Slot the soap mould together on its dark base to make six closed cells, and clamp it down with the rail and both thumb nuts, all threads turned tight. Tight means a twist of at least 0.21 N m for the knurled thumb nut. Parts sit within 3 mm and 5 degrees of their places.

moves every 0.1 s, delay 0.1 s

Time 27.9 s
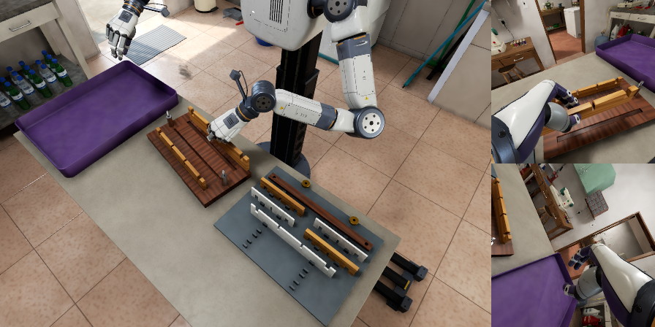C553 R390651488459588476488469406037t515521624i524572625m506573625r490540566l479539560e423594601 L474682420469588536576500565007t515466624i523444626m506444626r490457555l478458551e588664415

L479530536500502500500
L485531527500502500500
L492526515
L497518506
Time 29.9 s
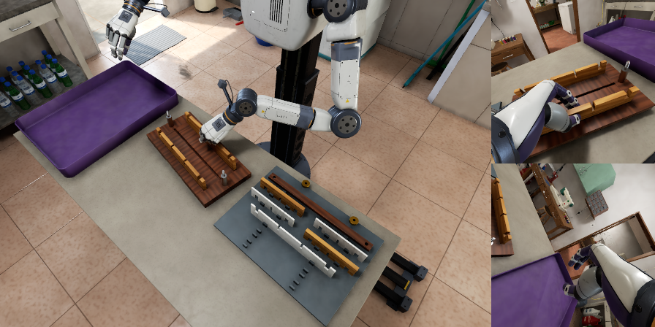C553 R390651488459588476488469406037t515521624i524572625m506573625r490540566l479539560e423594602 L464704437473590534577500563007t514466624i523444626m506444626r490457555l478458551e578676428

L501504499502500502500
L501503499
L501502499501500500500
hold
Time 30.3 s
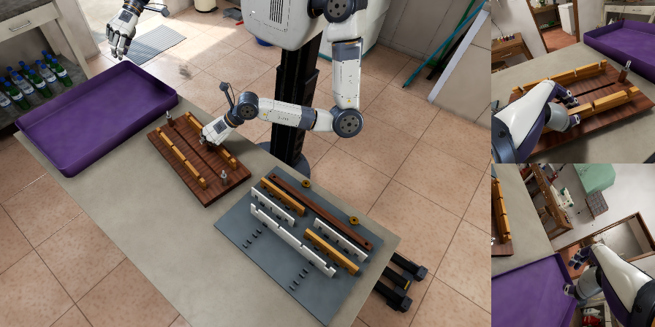C553 R390651488459588476488469406037t515521624i524572625m506573625r490540566l479539560e423594602 L464705437471589536577500563007t514466624i523444626m506444626r490457555l478458551e580676428

hold
Lt500484495i499507497m499510495
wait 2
Lt500492498i499504499m500505498
L500500500t500501500i499500500m501500500
Lt500502500i500498500m500498500
L500498500t500504500i500496500m500496500
L500493500t500508500i500489500m500489500r500501502l500501501
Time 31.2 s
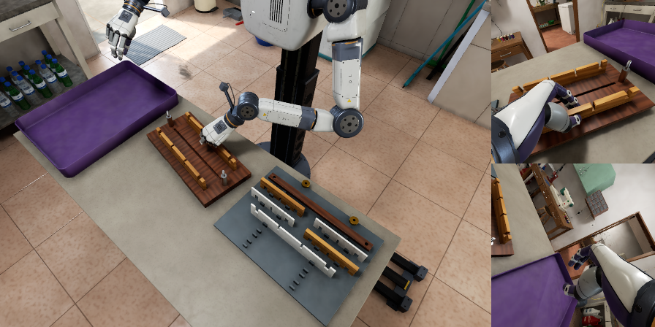C553 R390651488459588476488469406037t515521624i524572625m506573625r490540566l479539560e423594602 L464705437471589536577499563010t515468624i523443626m506443626r490457555l478458551e580676428

L500486500t500507500i500491500r500504503l501502505
L502479497t500502500m500494500r500501505l500501504e500495490
L506475491500499500500t500496500i501502500m500502500r500501504l501502504e503492487
L516477477500498500500r500500506l500501504e515486482
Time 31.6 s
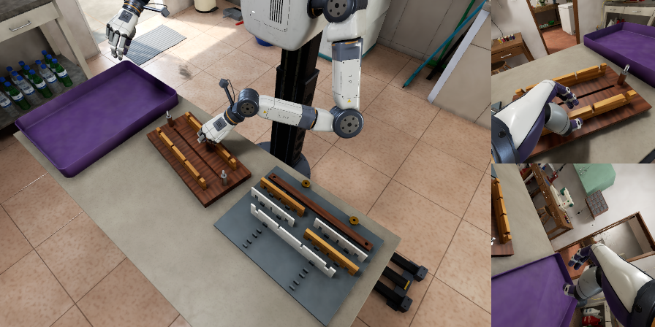C553 R390651488459588476488469406037t515521624i524572625m506573625r490540566l479539560e423595602 L465702437471589536577499563027t514475624i523434626m506433626r490459558l478460553e579675426

L525483465500498500500l501501504
L532491456500498501500r500500504l500499503
L534496453l500500502
L534499452500498500500l500500501
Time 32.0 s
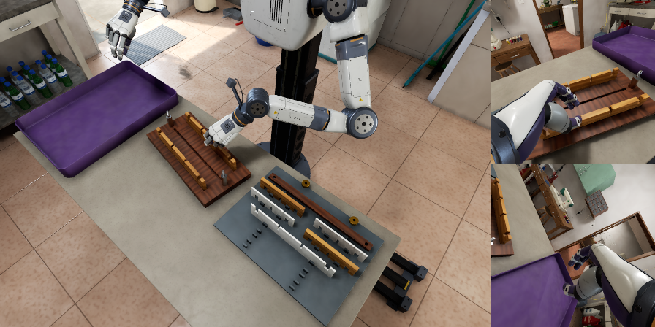C553 R390651488459588476488469406037t515521624i524572625m506573625r490540566l479539560e423594602 L471694427470589535576500565019t515471624i524436626m506436626r490460564l479461558e588668419

L534499452
L534500452500498500500
L534500452
L534501452500498500500
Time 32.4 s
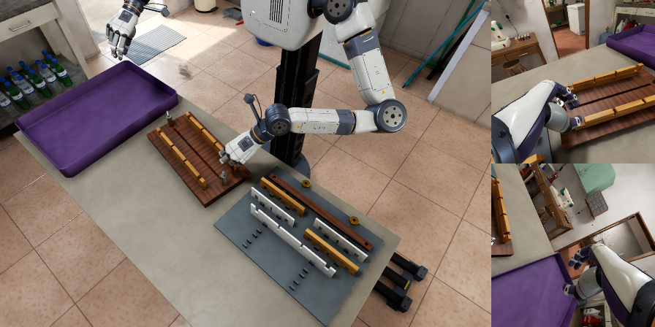C553 R390651488459588476488469406037t515521624i524572625m506573625r490540566l479539560e423594602 L487693405469588535574500567019t515470624i524437626m506436626r490460566l478461560e603656413

L534500452500498500500
L535500452500498500500
L534500452500498500500
L534502452
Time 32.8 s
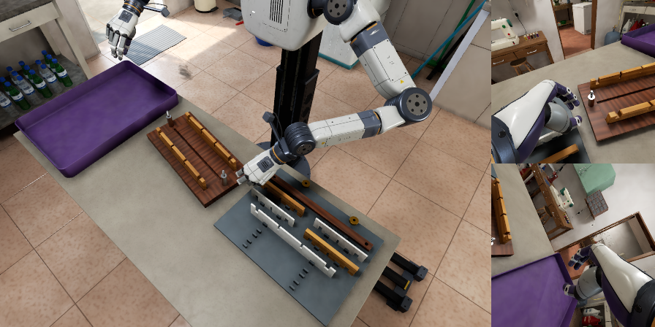C553 R390651488459588476488469406037t515521624i524572625m506573625r490540566l479539560e423594602 L500693386468588534573500569019t515470624i524437626m506436626r490460566l478461560e613644410

L534502452500498500500
L534502452500498500500
L534503453500498500500
L534504453500498500500
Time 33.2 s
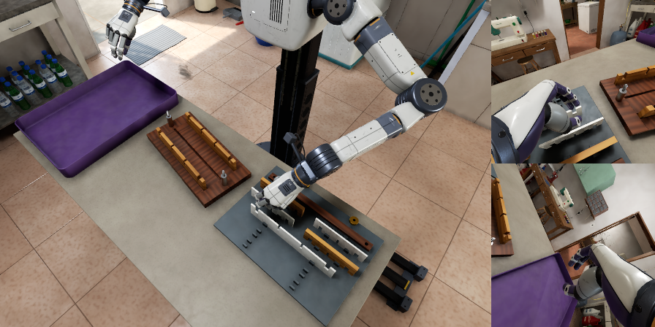C553 R390651488459588476488469406037t515521624i524572625m506573625r490540566l479539560e423594602 L512694369467588533571500570019t515470624i524437626m506436626r490460566l478461560e617637409

L533506454500498500500
L530507458
L525509465500498500500
L517510477
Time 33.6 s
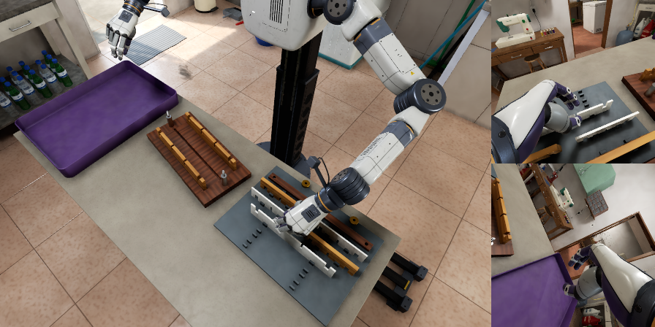C553 R390651488459588476488469406037t515521624i524572625m506573625r490540566l479539560e423594602 L525695351466588533569500572019t515470624i524437626m506436626r490460566l478461560e616638408

L508509488
L503506496
hold
L500501500
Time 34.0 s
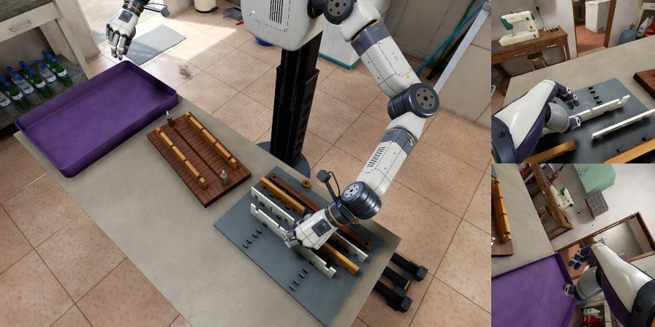C553 R390651488459588476488469406037t515521624i524572625m506573625r490540566l479539560e423594602 L531699342465588533568500573019t515470624i524437626m506436626r490460566l478461560e613641408

hold
hold
L500504500
L500509500
L500517500
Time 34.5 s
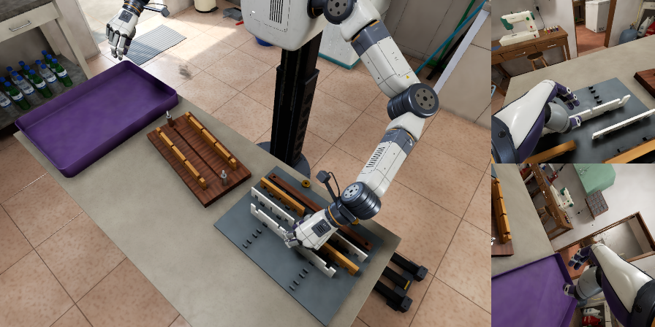C553 R390651488459588476488469406037t515521624i524572625m506573625r490540566l479539560e423594602 L531699342465588532568500573019t515470624i524437626m506436626r490460566l478461560e613641408

L500522500t500495500i500506500m500506500
L500520500
L499514501t500495500i500506500m500506500
L500507500t500495500i500506500m500506500
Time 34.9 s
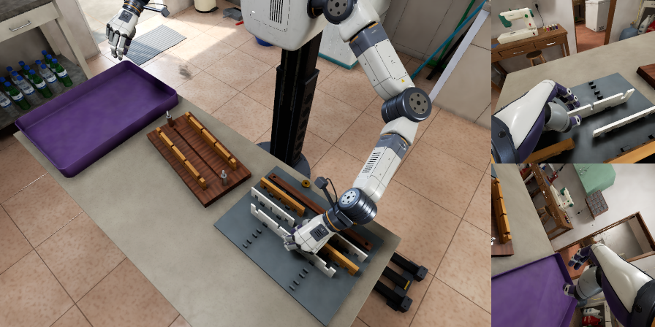C553 R390651488459588476488469406037t515521624i524572625m506573625r490540566l479539560e423594602 L531706342465588532568500573014t515468625i524439626m506439626r490460566l478461560e610645408

Lt500495500i500506500m500506500
Lt500495500i499506499m500506499
Lt500498499i499502499m500502499
L500500500t501493497i499503498m499504497r500500499l500500499
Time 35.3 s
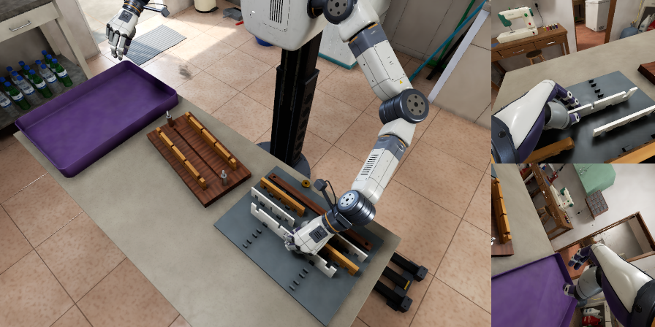C553 R390651488459588476488469406037t515521624i524572625m506573625r490540566l479539560e423594602 L531709342465588532568500573002t515464625i524446626m507446627r490460566l478461560e609646409

Lt502488496i499505498m499506497r500500497l501500497
Lt502486495i499506498m499507497
L500498500r500500497l501499497
L500493500i498507498r500500497l501499497
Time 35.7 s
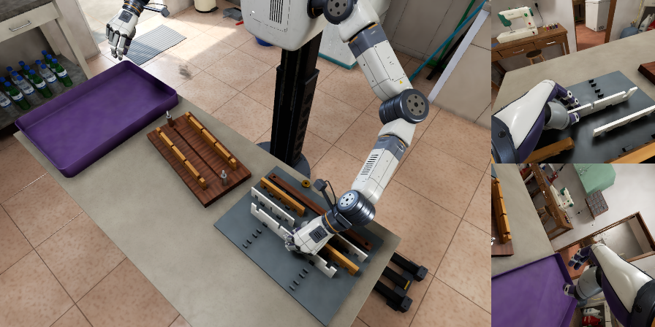C553 R390651488459588476488469406037t515521624i524572625m506573625r490540566l479539560e423594602 L531709342466588532568500573001t515462624i524447626m506446626r490460563l479461557e609646409

L500485501e508489497
L497472504m500507496r499500497l500500498
L493460508
L485455516500501500500m500506497r500499497l500500498
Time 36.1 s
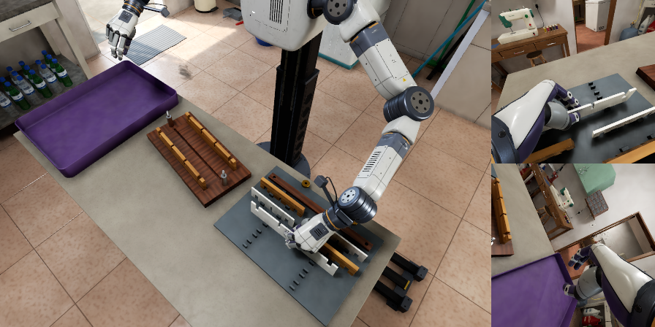C553 R390652488459588476488469406037t515521624i524572625m506573625r490540566l479539560e423595602 L531703343466588532568500573000t515462624i524447626m506447626r490460560l479460554e612642408

L476457525500502500500
L469464533500502500500
L465470537500502501500r499499498l500499499
L463476540500502501500
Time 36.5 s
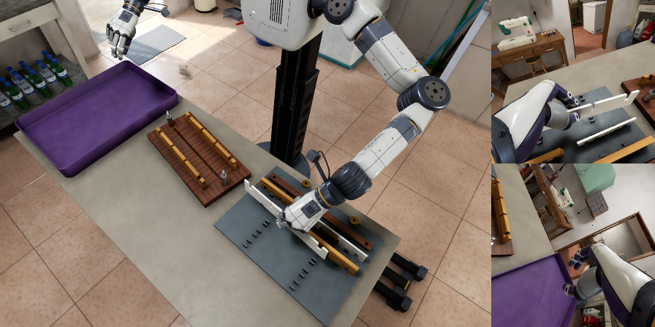C553 R390651488459588476488469406037t515521624i524572625m506573625r490540566l479539560e423595602 L523687351466588532569500572000t515462624i524447626m507446626r491459557l479460552e617634407

L462480541500502500500
L461484542501502500500t501488496r500498499l500499499
L460488543501502500500
L459492543501502501500
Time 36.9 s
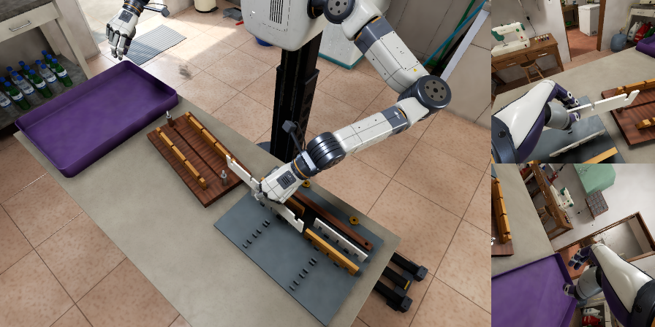C553 R390651488459588476488469406037t515521624i524572625m506573625r490540566l479539560e423595602 L508679368467588533571500570000t515462624i524447626m507446626r490458556l478459551e616634405

L459495543500502501500
L459497544500502500500
L459498544500502500500
L459499544500502500500
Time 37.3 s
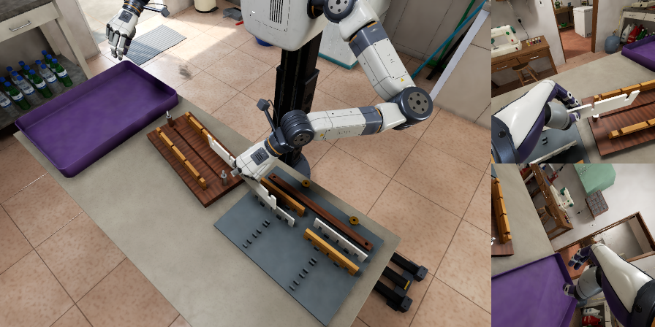C553 R390651488459588476488469406037t515521624i524572625m506573625r490540566l479539560e423595602 L492676385468588534573500568000t515462624i524447626m507446626r490457556l478458551e606642404

L459500543500502500500
L460501543500502500500e459522502
L460501544500502500500e457521504
L460503544500502500500e455521507
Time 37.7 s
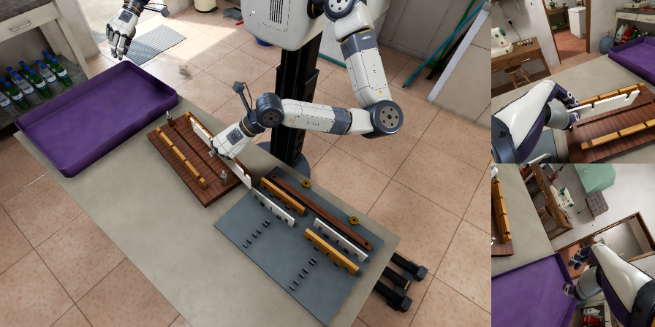C553 R390651488459588476488469406037t515521624i524572625m506573625r490540566l479539560e423595602 L476676402469588535575500566000t515462624i524447626m507446626r490457556l478458551e591652404

L460506543500502500500e454522510
L462510540500502500500e457520513
L465514537500502501500e462518515
L475520527
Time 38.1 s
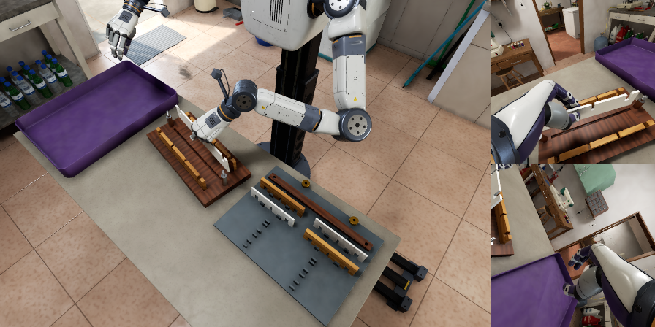C553 R390651488459588476488469406037t515521624i524572625m506573625r490540566l479539560e423595601 L462678417470588536576500565000t515462624i524447626m507446626r490457556l478458551e573661408

L485526517500501500500
L494533507500501500500
L499535502
L501530500
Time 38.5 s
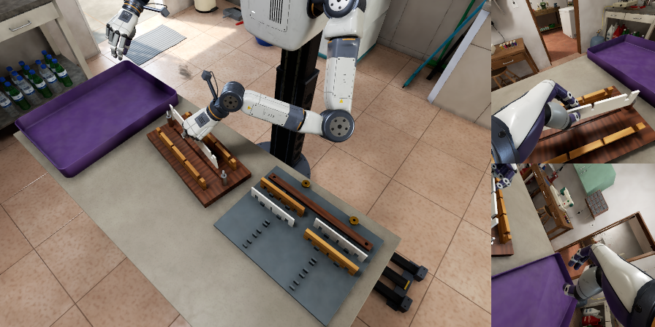C553 R390651488459588476488469406037t515521624i524572625m506573625r490540566l479539560e423595602 L452687427470588537578500563000t515462624i524447626m507446626r490457556l478458551e567666413

L501521500
L500510500
hold
hold
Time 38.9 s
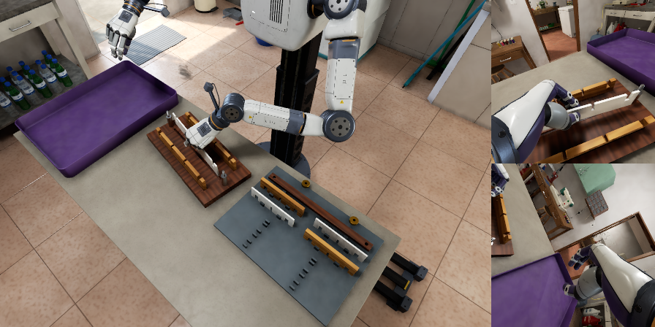C553 R390651488459588476488469406037t515521624i524572625m506573625r490540566l479539560e423595602 L453698427470588537578500563000t515462624i524447626m507446626r490457556l478458551e569668416

hold
L500502499499499500500
L500505499498497501500
L500508499498496501500
L501509499497495502500
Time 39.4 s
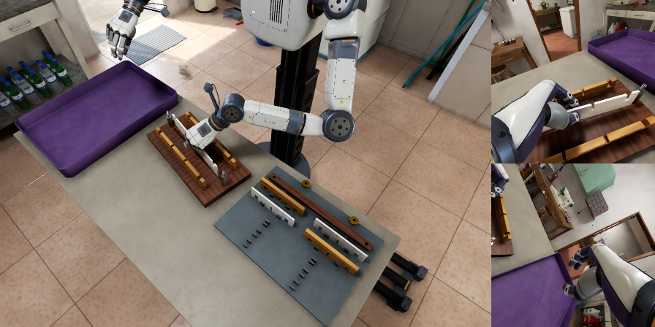C553 R390651488459588476488469406037t515521624i524572625m506573625r490540566l479539560e423595602 L452699427469588535577502564000t515462624i524447626m507446626r490457556l478458551e569669417

L500508499
L500507500
L500506500499499500500
L500506501
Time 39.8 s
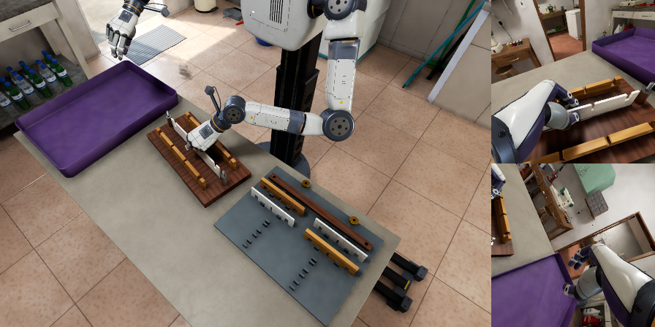C553 R390651488459588476488469406037t515521624i524572625m506573625r490540566l479539560e423595602 L452702427466589531574505567000t515462624i524447626m507446626r490457556l478458551e570671420

L499504502
L499502502
L499502501501500500500
L500504500501500501500
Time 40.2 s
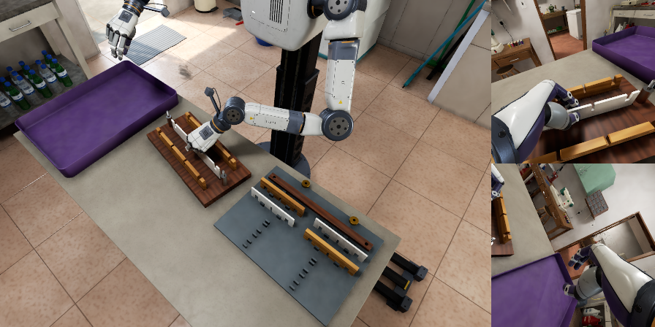C553 R390651488459588476488469406037t515521624i524572625m506573625r490540566l479539560e423595602 L452704427466589530573505568000t515462624i524447626m507446626r490457556l478458551e570672421

L501504499502500501500
L502505498502500502500
L501503498
L501503499
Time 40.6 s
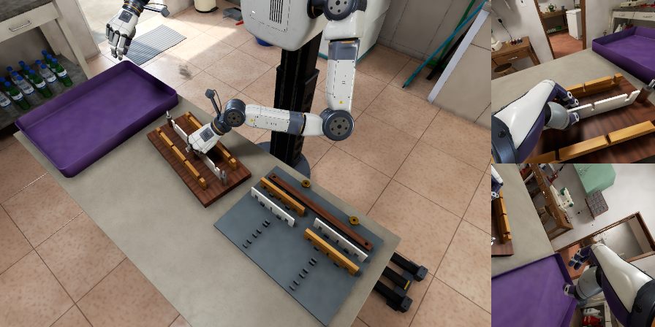C553 R390651488459588476488469406037t515521624i524572625m506573625r490540566l479539560e423595602 L452705427465588533573504568000t515462624i524447626m507446626r490457556l478458551e571672421

L500501500
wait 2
Lt501494498i499503498m499503498
L500500500t500501500i500501500m500501500
Lt500502500i500498500m500498500
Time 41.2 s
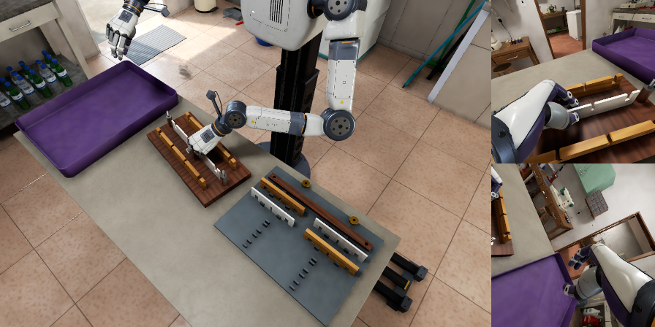C553 R390651488459588476488469406037t515521624i524572625m506573625r490540566l479539560e423595602 L452706427464587533573505568001t515462624i524447626m506446626r490457556l478458551e571673422

L500498500t500504500i500496500m500496500
L500493500t500508500i501490499m500489499r500501502l500501501
L500484499i500490500m500491500r500504504l501503503
L504474496498500497500t500503500i500494500m500495500r500501505l501502505e497490487
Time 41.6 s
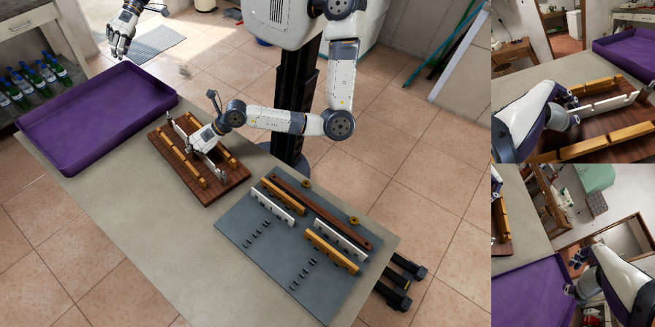C553 R390651488459588476488469406037t515521624i524572625m506573625r490540566l479539560e423595602 L453705427464587533573505568010t515467624i524443626m507441626r490457556l478459551e571672421

L511467491494499493500i499498500m500499500r500501503e496486481
L523468481490499489500r500499504l500500502
L534472472488499487500r500500503l500500502
L541479466487498486500r500499503
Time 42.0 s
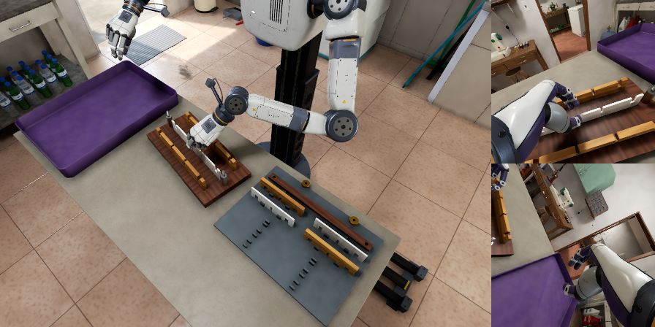C553 R390652488459588476488469406037t515521624i524572625m506573625r490540566l479539560e423595602 L457694423471592526573504568019t515470624i524436625m507436625r490459561l479461556e570668415

L544485464487498485500r500500502l500500502
L545491463488498485500r500500502
L545495462488499486500l501500502e525475482
L545498461487499486500r500501501
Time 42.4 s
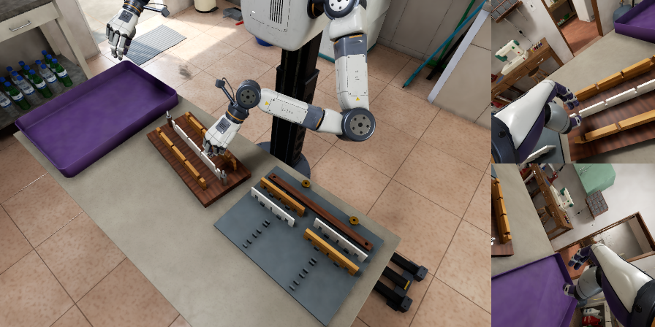C553 R390651488459588476488469406037t515521624i524572625m506573625r490540566l479539560e423595602 L477687407491599507571502570019t515470624i523436625m507436625r490459565l478461558e578659407

L545501462487498486500r500501501
L545505463488498485500
L545508463487498485500
L544513464487498486500
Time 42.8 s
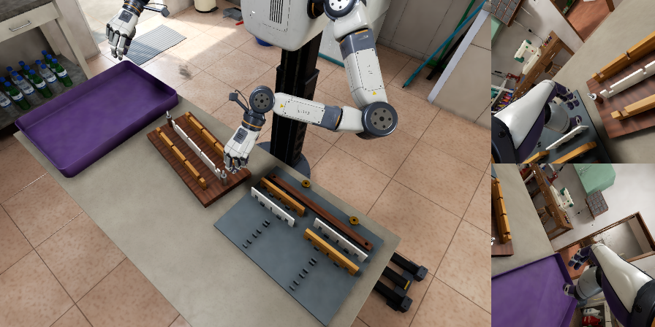C553 R390651488459588476488469406037t515521624i524572625m506573625r490540566l479539560e423595602 L495688391510599489570501571019t515470624i523436625m507436625r490459566l479461559e589651402

L542518465487498486500
L536523470488498486500e516491501
L528526476489499488500e508496501
L516523487492499492500
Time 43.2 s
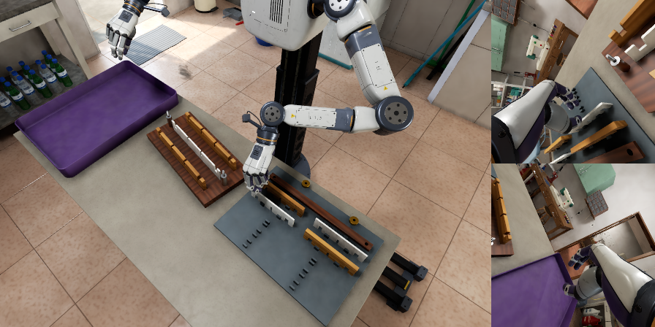C553 R390651488459588476488469406037t515521624i524572625m506573625r490540566l479539560e423595602 L510694378526593475568500573019t515470624i523436625m507436625r490460566l479461559e598646402

L507519495495499495500
L501510499
L500504500
hold
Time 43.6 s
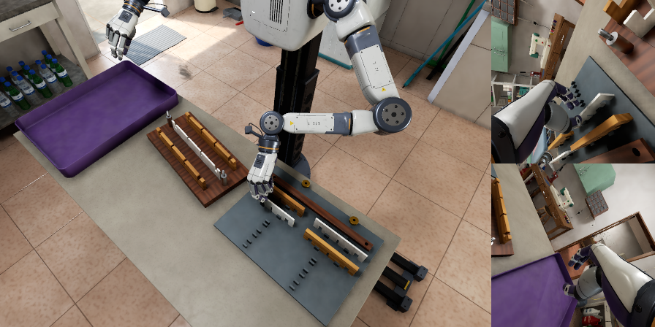C553 R390651488459588476488469406037t515521624i524572625m506573625r490540566l479539560e423595602 L515701375534588468568500574019t515470624i523436625m507436625r490460566l479461559e598647403

hold
L500504500
L500509500
L500518500
L499523500t500495500i500505500m500505500
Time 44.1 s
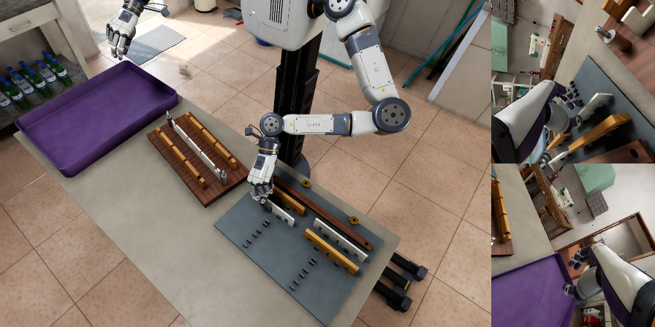C553 R390651488459588476488469406037t515521624i524572625m506573625r490540566l479539560e423595602 L515703375534588468568500574019t515470624i523436625m507436625r490460566l479461559e598648404

L500521500
L500514500i500505500m500505500
L500507499t500496500i500505500m500506500
Lt500496500i500505500m500505500
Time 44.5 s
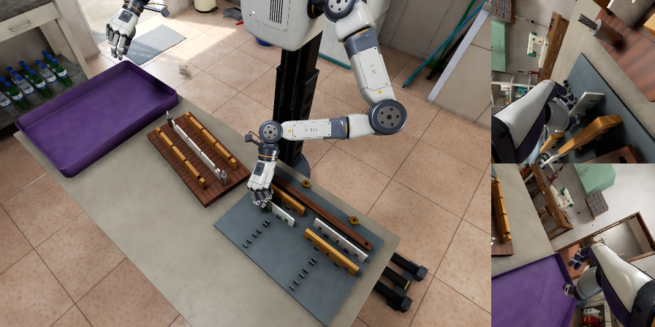C553 R390651488459588476488469406037t515521624i524572625m506573625r490540566l479539560e423595602 L515711374534588468568500574009t515465624i524442625m507441625r490460566l479461559e597651405

Lt500496500i500506500m500506500
Lt500496500i500506500m500505500
Lt501496499i500502499m499502499
Lt501490496i499503497m499503497r500500498l500500498
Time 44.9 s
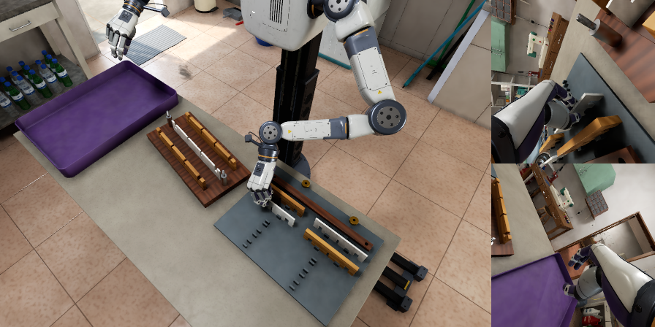C553 R390651488459588476488469406037t515521624i524572625m506573625r490540566l479539560e423595602 L515711374534588468568501574002t515464625i524446627m507446626r490460566l479461559e597651405

Lt502486495i498504497m499505496r500500497
L500499500l501500497
L500494500i498507498m500507497r500500497
L500486501500501500500t501489496r500500497l501499498
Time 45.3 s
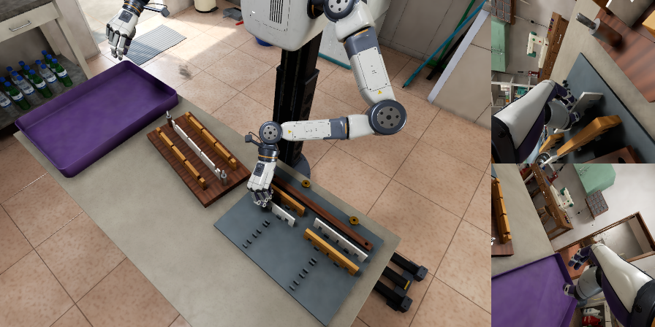C553 R390651488459588476488469406037t515521624i524572625m506573625r490540566l479539560e423595602 L515711374534588468568500574001t515461624i523445625m506446625r490460563l479461557e597651405

L498473503500505500500l500500498
L495462506500510500500r500500497l500500498
L489458513500514500500
L483461520500518500500t501488496m499506497r500499497l500499498e501484491
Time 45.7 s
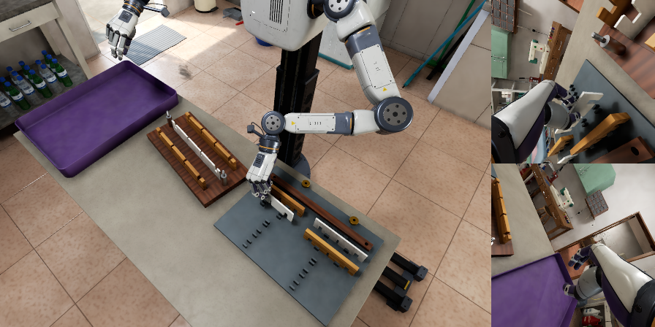C553 R390651488459588476488469406037t515521624i524572625m506573625r490540566l479539560e423595602 L513699376531588465574501567000t515462624i523446625m507446625r490460560l479461554e599647404

L478468525500520500500e496487491
L476474526500520500500
L474479528500520500500r499499498l500499499
L473483529500520500500
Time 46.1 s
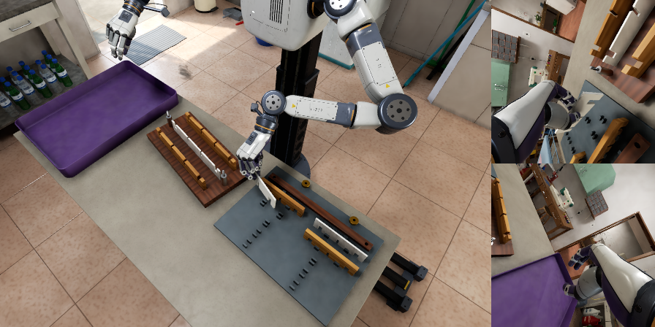C553 R390651488459588476488469406037t515521624i524572625m506573625r490540566l479539560e423595602 L504687385521588458589501545000t515462624i523446625m507446625r490459558l479460552e598642400

R500500500 L472486530500520500500
L471488531501520500500
L472491531501520500500
L472494531500520500500
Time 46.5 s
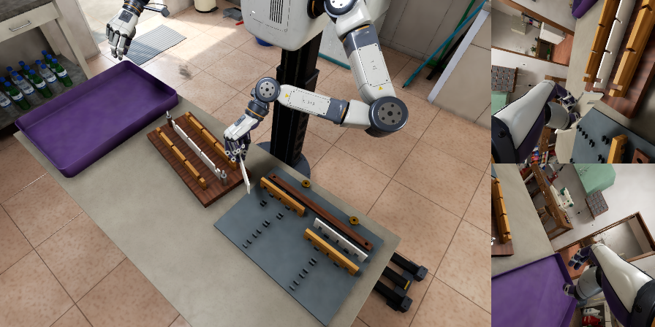C553 R390651488459588476488469406037t515521624i524572625m506573625r490540566l479539560e423595602 L493682397509588454598500519000t515462624i523446625m507446625r490458556l478459552e592643399

L471497531500520500500
L471499531500520500500
L471500530500519500500e477503497
L471501531500520500500e476501497
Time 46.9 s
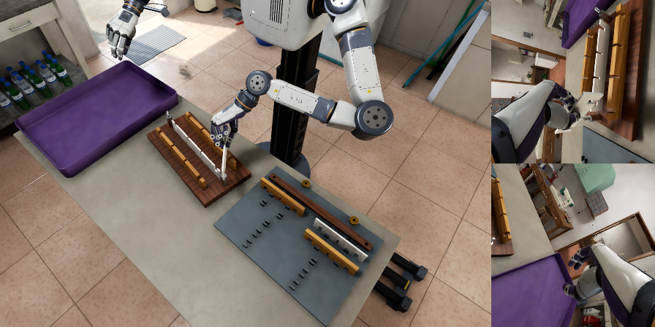C553 R390651488459588476488469406037t515521624i524572625m506573625r490540566l479539560e423595602 L482680408498588453600500495000t515462624i523446625m507446625r490458556l478459552e583646398

L471501531500520501500
L471502531501520501500
L472503530501520500500
L473504528500520500500
